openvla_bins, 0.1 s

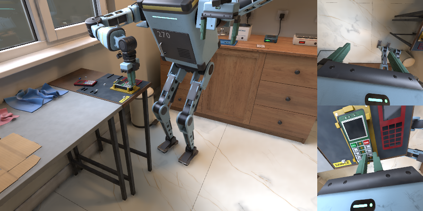R -145 -131 1148, 4 85 53, 47 -48 74, 17. L 219 -250 773, 3 85 52, -76 -32 57, 110. Base. Camera 1288, -3 -85 -52

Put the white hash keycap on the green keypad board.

127 124 126 128 128 128 40 128 128 128 128 128 128 255 128 128 128
